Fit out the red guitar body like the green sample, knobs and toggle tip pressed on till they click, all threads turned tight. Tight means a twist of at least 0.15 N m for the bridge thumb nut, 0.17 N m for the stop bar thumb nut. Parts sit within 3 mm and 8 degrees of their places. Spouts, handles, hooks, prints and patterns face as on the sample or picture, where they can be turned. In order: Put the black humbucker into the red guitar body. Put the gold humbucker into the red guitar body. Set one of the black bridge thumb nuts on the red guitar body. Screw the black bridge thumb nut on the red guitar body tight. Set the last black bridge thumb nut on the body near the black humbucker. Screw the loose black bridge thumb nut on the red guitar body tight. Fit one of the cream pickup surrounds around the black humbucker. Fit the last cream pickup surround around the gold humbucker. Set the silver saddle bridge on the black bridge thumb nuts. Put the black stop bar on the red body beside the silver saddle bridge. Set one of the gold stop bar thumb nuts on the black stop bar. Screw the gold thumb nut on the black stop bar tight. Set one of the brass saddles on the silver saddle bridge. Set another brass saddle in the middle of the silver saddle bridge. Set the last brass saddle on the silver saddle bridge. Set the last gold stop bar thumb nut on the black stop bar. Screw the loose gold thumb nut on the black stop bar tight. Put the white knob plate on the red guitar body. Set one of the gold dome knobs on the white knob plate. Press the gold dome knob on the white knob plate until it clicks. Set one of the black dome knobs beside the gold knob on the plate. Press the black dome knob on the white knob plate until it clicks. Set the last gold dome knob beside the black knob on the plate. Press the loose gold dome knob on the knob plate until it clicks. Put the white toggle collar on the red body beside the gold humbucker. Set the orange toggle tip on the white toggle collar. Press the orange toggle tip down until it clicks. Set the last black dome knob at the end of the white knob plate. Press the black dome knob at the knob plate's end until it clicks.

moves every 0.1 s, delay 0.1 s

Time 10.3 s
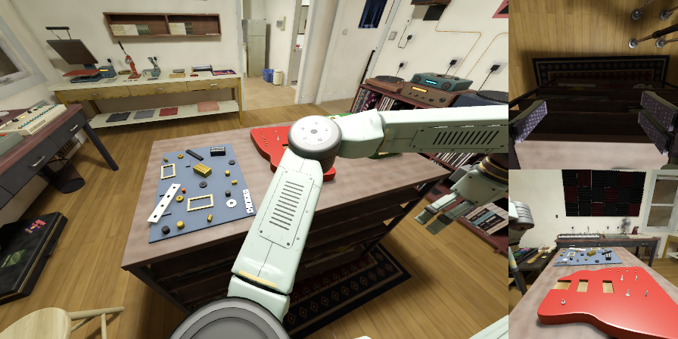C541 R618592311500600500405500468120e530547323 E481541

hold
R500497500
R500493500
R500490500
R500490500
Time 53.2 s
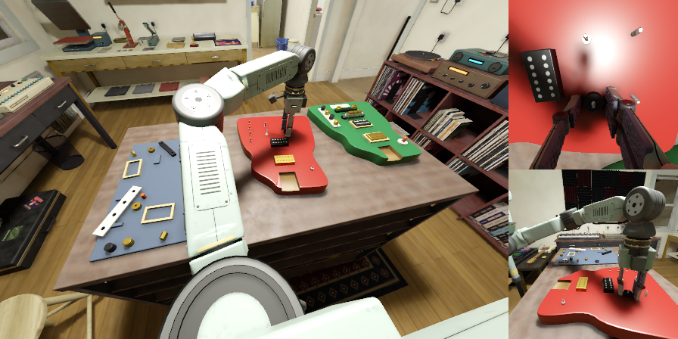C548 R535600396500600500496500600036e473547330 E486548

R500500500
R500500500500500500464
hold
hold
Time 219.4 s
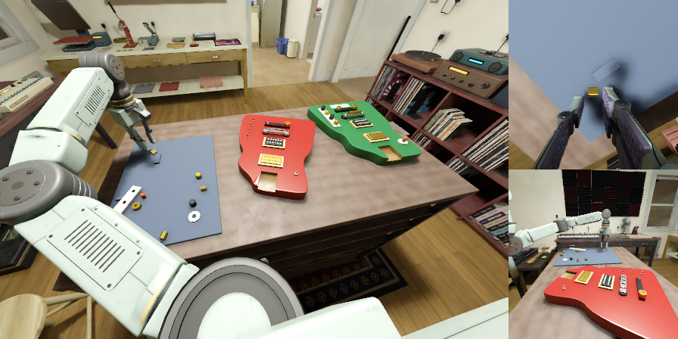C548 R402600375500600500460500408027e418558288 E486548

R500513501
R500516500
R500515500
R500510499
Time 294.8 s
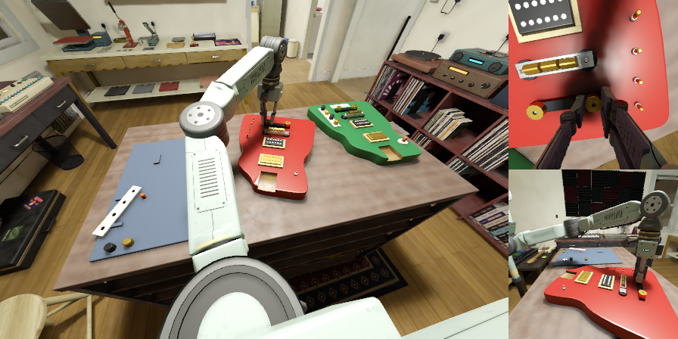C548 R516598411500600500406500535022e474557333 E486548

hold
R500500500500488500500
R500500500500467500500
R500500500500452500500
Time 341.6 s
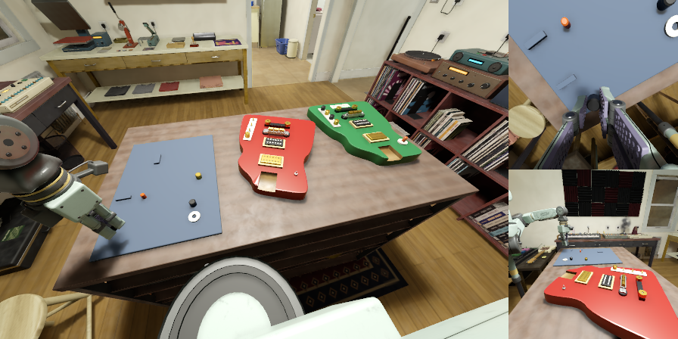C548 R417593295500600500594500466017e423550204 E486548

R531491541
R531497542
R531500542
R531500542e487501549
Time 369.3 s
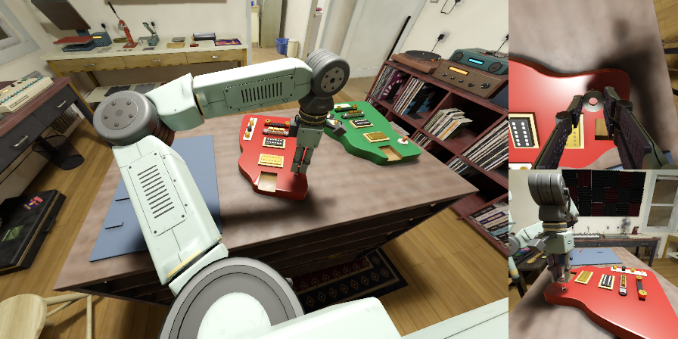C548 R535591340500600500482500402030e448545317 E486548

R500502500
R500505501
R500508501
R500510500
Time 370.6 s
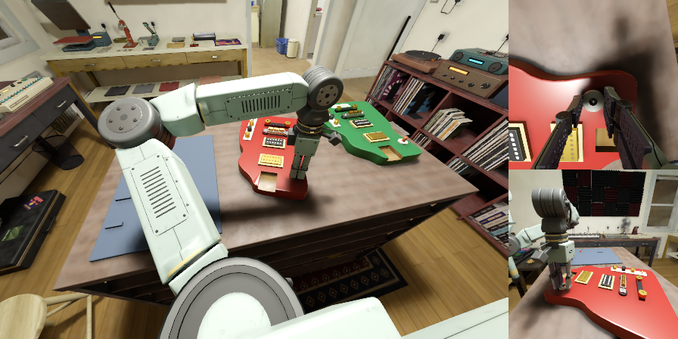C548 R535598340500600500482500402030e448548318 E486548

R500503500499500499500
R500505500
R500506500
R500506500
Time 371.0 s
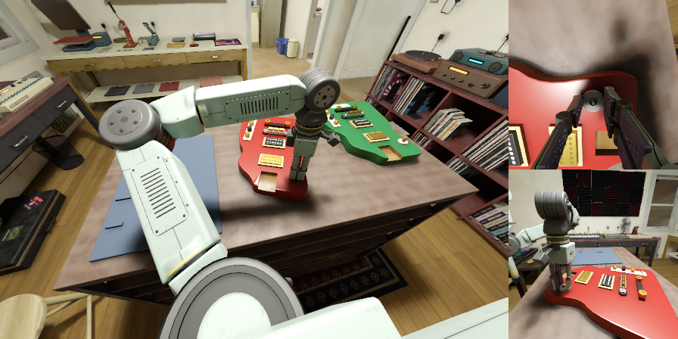C548 R535600340501600499482499402030e447549318 E486548

hold
hold
hold
R500501500500500500510
hold
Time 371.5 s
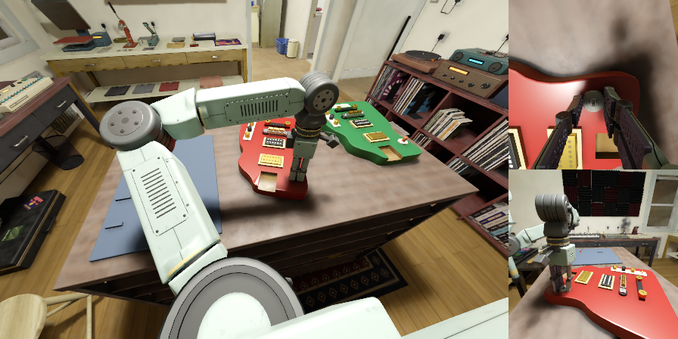C548 R535601340501600499482499402030e447550319 E486548

hold
hold
hold
hold
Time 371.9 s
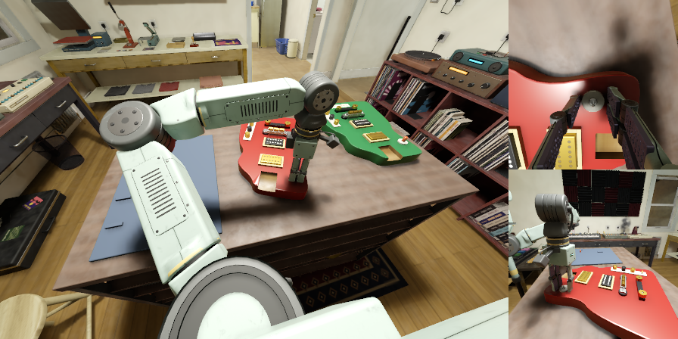C548 R535601340501600499482499402040e447550319 E486548

R500498500
R500494500501500501500
R500488500
R500483500
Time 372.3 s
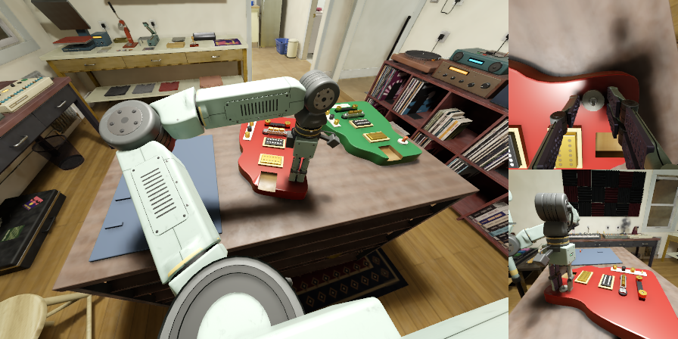C548 R535600340501600499482500402040e447549318 E486548

R495484500500500501500
R487491499
R474497496500501500500
R459499494500502500500
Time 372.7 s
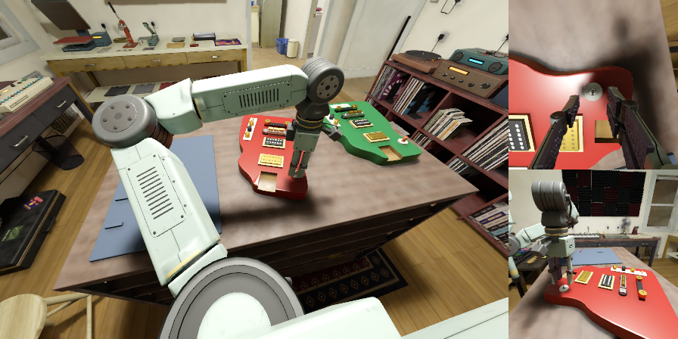C548 R533594340500600500482500402040e446546317 E486548

R449500493500502500481
R445500493500502500500
R445500493499502500500e462506457
R445500492499503501500e466499452
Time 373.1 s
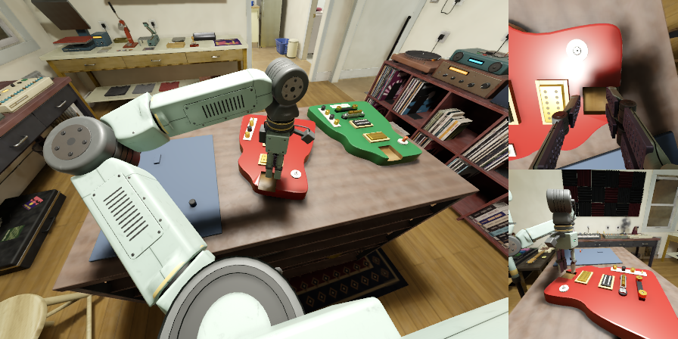C548 R513594337501600501479501402034e431551304 E486548

R446500492500503501500e470500451
R444500492e474497447
R444500493500502500500e478500448
R445500492499502501500e483497449
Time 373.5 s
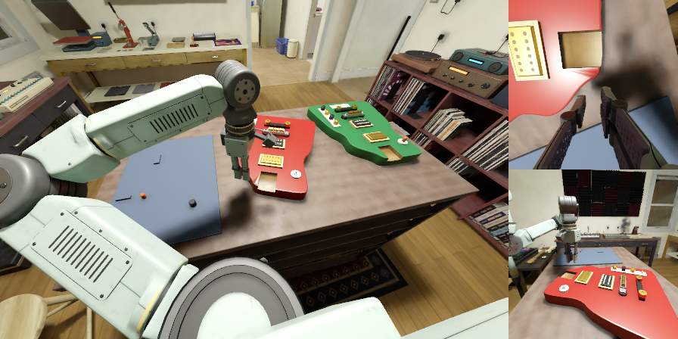C548 R490594334500600500476501403021e418551283 E486548

R446500492499502501500e488497452
R446500493500502501500e489503455
R446500493500503500500e493502457
R444500493e496499458
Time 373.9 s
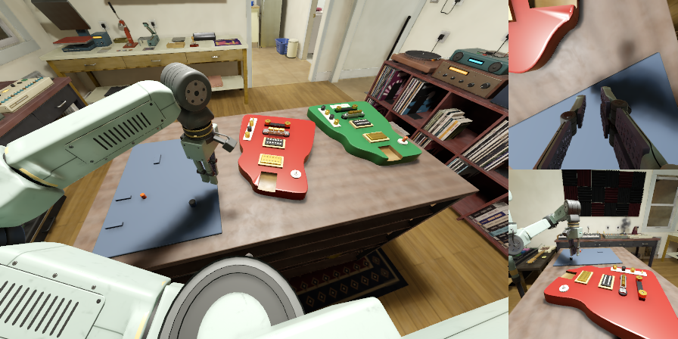C548 R467594331500600500473500404021e411552263 E486548

R445500492500502501500e498501464
R445500492500502501500e500498466
R445502493500503501500e503494469
R444504493e502499474
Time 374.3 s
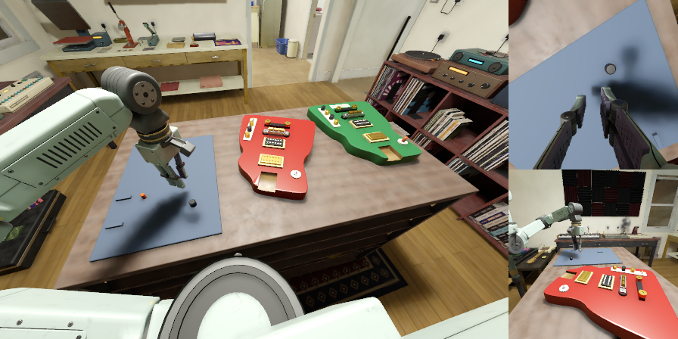C548 R445594328501600500469500405021e410552246 E486548

R447508493500502501500
R449513493500502501500
R460513494500502501500
R474508496e501500492
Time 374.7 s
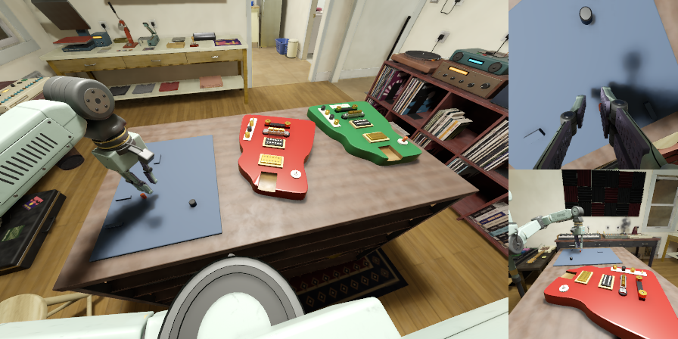C548 R422597325500600500466500406021e410555237 E486548

R488503499e502494496
R496501500e502494499
R499501501500500500500
hold
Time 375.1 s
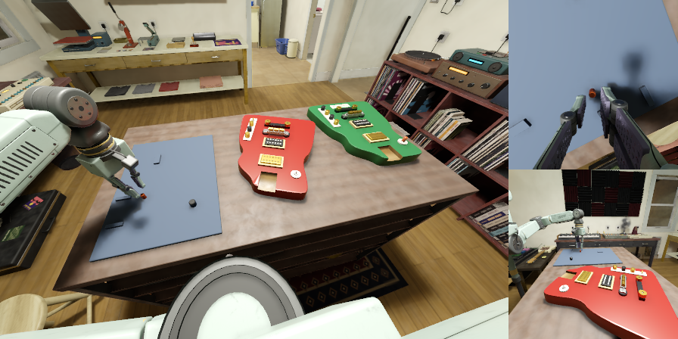C548 R415600324500600500465500406021e410555235 E486548

R501499500
R501500500
R500502501
R500507502
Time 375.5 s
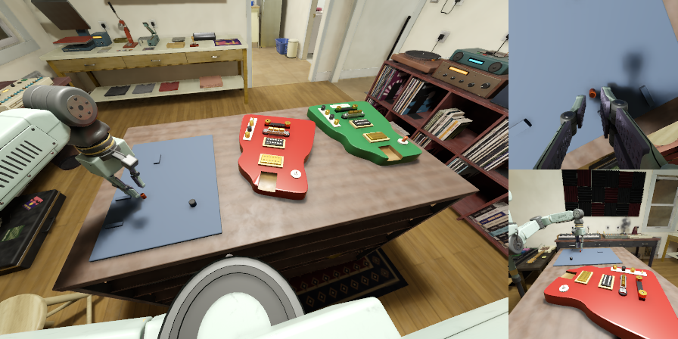C548 R415599324500600500465500406021e410554235 E486548

R500512501
R500516500
R500518500
R500515500
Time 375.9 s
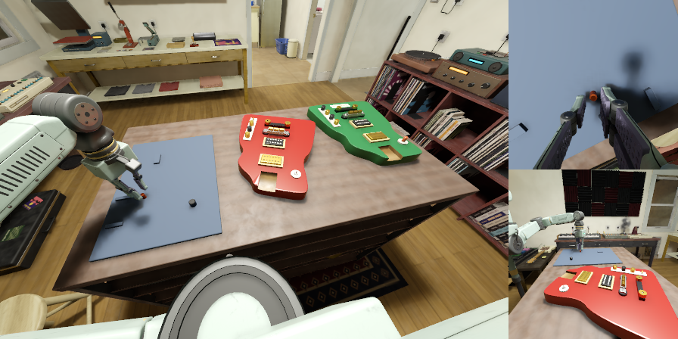C548 R415604324500600500465500406021e410556235 E486548

R500509500
R500504500
hold
hold
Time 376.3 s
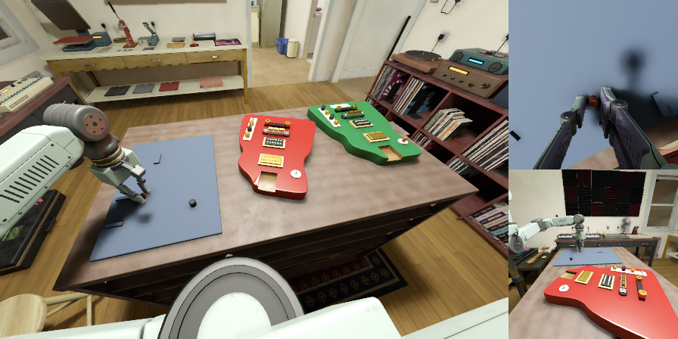C548 R415608324500600500465500406021e409559235 E486548

R500500500500500500479
hold
hold
hold
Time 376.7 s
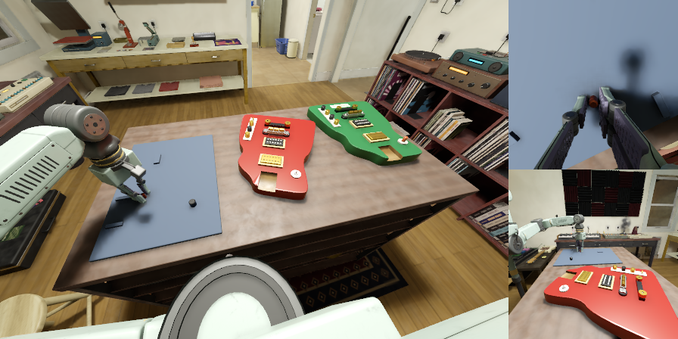C548 R415608324500600500465500406014e409559235 E486548

hold
hold
hold
hold
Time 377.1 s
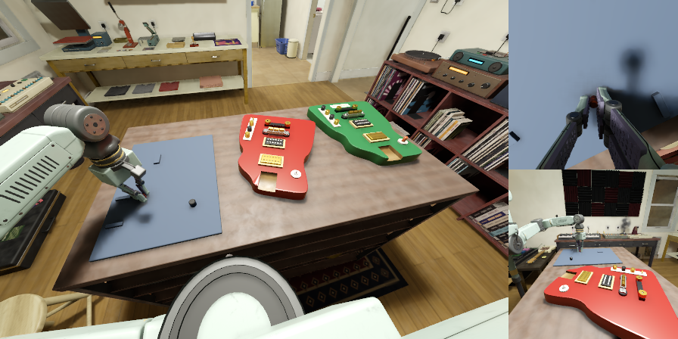C548 R415608324500600500465500406010e409559235 E486548

R500497500
R501492500
R504482500
R509474501500501500500
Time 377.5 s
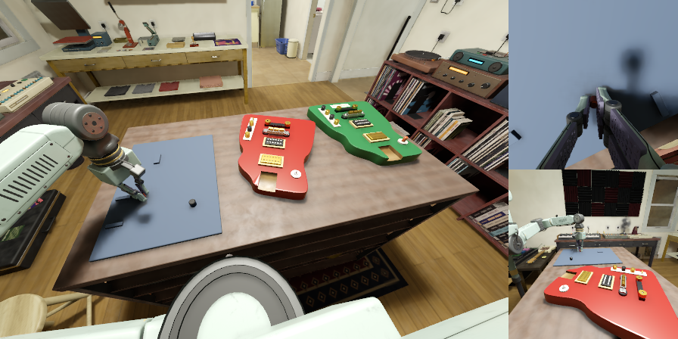C548 R415607324500600500465500406009e410558235 E486548

R522467503500503500500
R535467505500505500500
R546473506500506500500
R551483507500506500500
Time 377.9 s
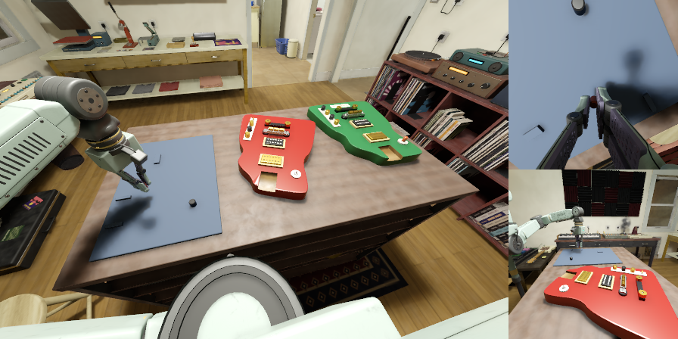C548 R424594325500600500462500408009e411551238 E486548

R552492507500506499500
R553498508500507499500
R551501507500507499500e504489526
R553501507500507499500
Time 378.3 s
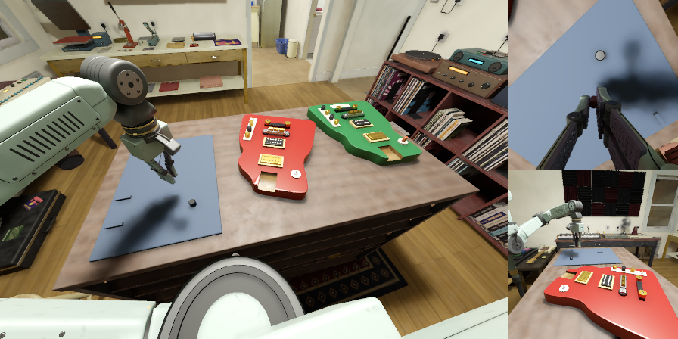C548 R445590328499600500454500411009e412546246 E486548

R552500507500506499500
R552500507500506499500
R552500508500507500500e507497541
R551500507500507500500e507504545
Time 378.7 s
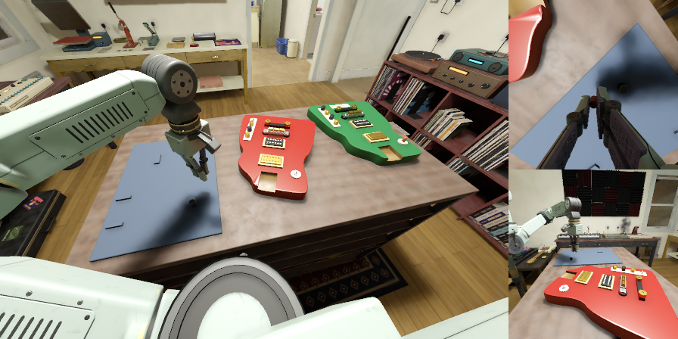C548 R467590331500600500445500416009e415541259 E486548

R552501507500507499500
R551501507500506499500
R553500507500506499500e518503549
R553500507500507499500e521505551
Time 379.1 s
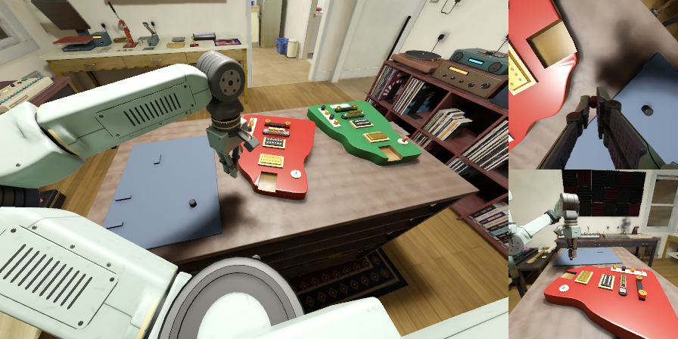C548 R488590334499600500437499422009e420540277 E486548

R552500508500507499500e526499547
R551500508500506500500e530500546
R552500507501506500500e533507547
R551500507500507499500e535504542
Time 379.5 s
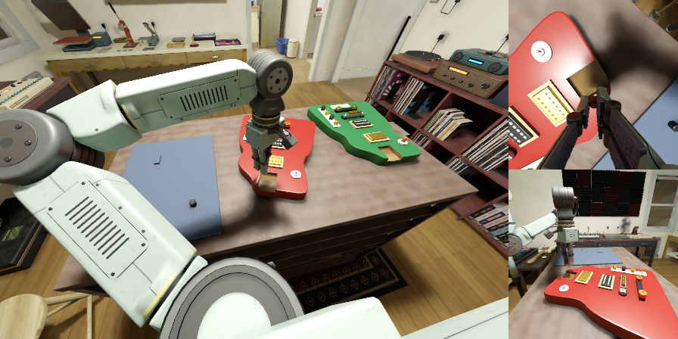C548 R510590337499600499430499428009e430541298 E486548

R549500507500507499500
R545500506501506499500
R530500504
R517500502500502499500
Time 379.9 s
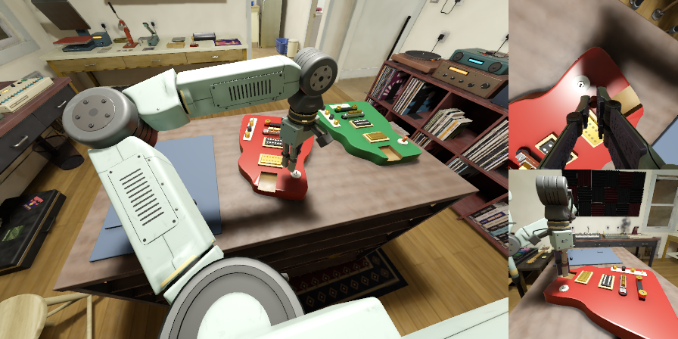C548 R531590340499600500424499435009e445541313 E486548

hold
R501500500500500500500
hold
hold
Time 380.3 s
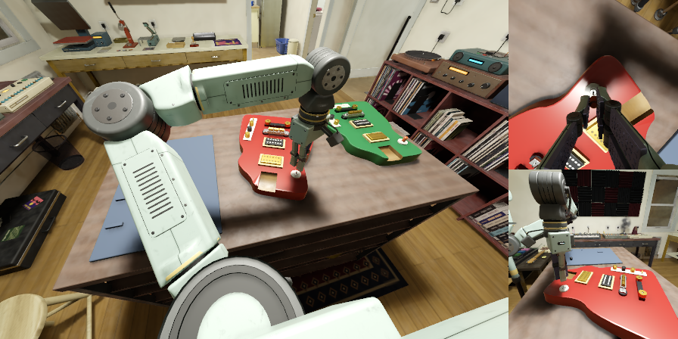C548 R535590340500600500423500436009e449540315 E486548

hold
R500502500
R500505500
R500508500
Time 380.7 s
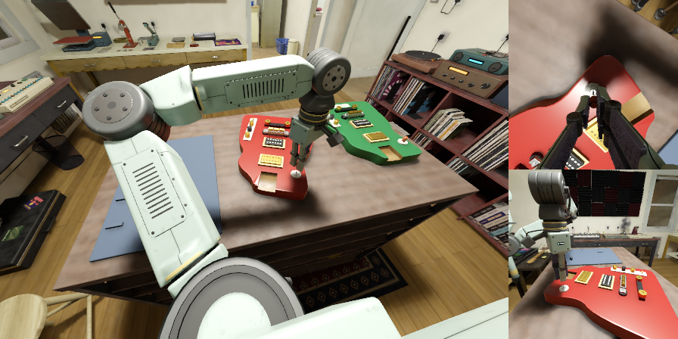C548 R535591340500600500423500436009e449540315 E486548

R500510500
R501513501
R500514501
R500515500
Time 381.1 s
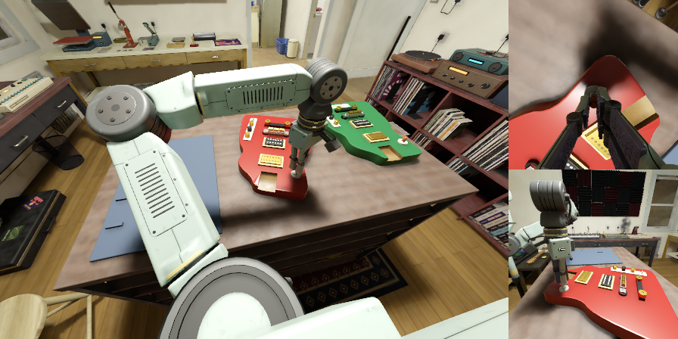C548 R535595340500600500423500436009e449542316 E486548

R500513499
R500512500
R500512500
hold
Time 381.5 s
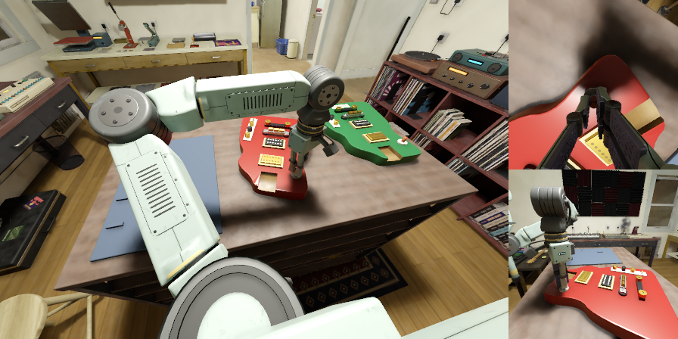C548 R535598341500600501423500436009e448543317 E486548

R500508500
hold
hold
R500508500499500500510
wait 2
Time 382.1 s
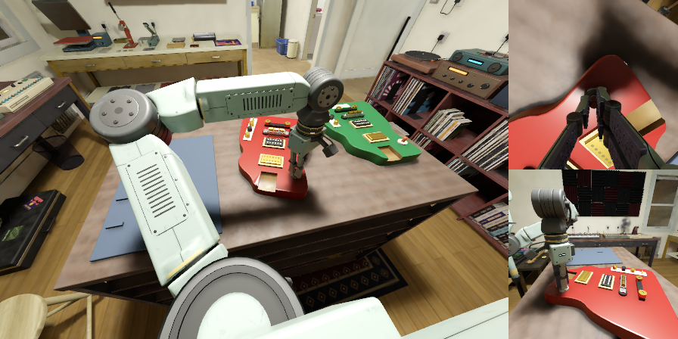C548 R535599341500600500423500436011e448544317 E486548

hold
hold
hold
R499501499
R499499499
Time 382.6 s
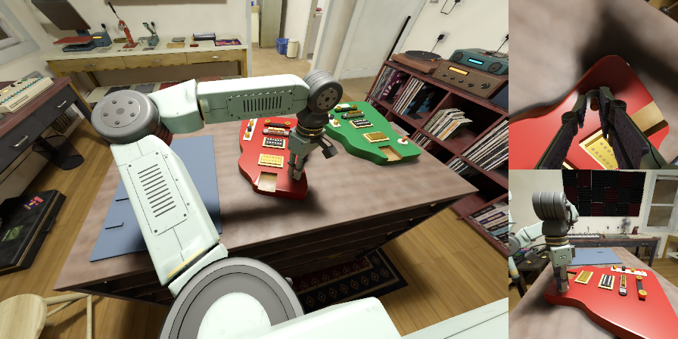C548 R535600341500600500423500436019e448544317 E486548

R499493499
R499486500
R499484500
R499489499
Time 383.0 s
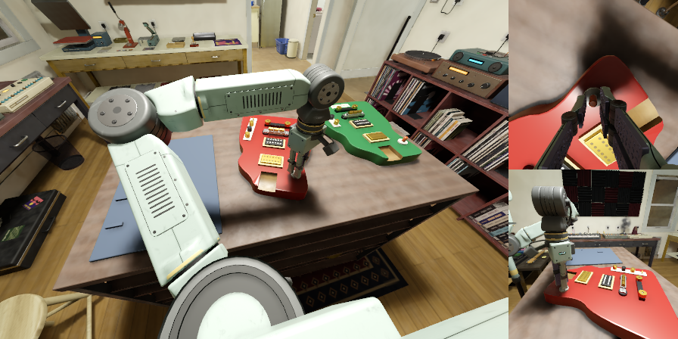C548 R535596340500600500423500436019e448543316 E486548

R499494499
hold
hold
hold
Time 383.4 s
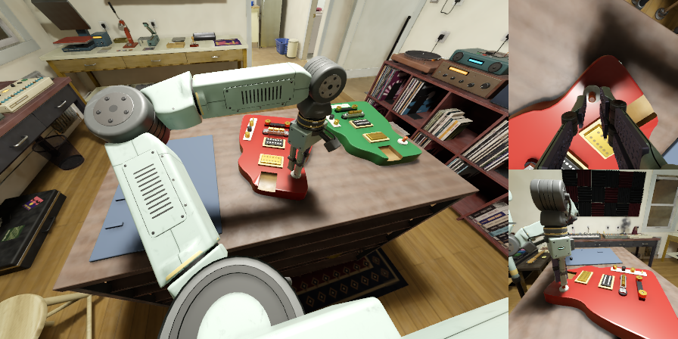C548 R535594340500600500423500436019e448542316 E486548

R500500500500500500481
hold
hold
hold
hold
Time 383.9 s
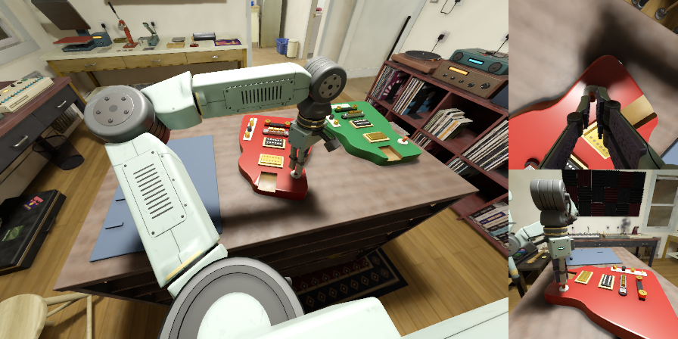C548 R535594340500600500423500436004e448542316 E486548

hold
R500501500
R500502500
R500504500
